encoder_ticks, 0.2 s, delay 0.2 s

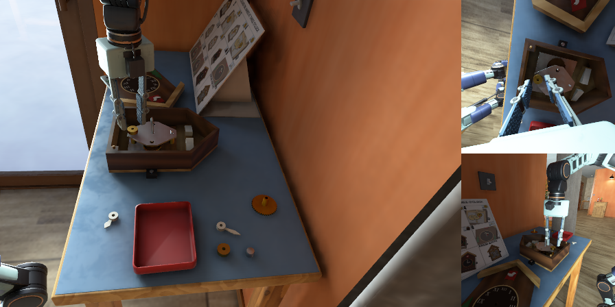R joints 16 60 68 103 -62 66 146, 455 248 91, -1 -1 -100, 95 32 -1, 34. Torso joints 358. Camera 426 -377 540, 32 68 -66, 94 -32 13
2226,2727,2826,3219,1344,2794,3713,34,358

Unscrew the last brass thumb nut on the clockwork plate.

2220,2743,2806,3230,1313,2768,3731,0,359
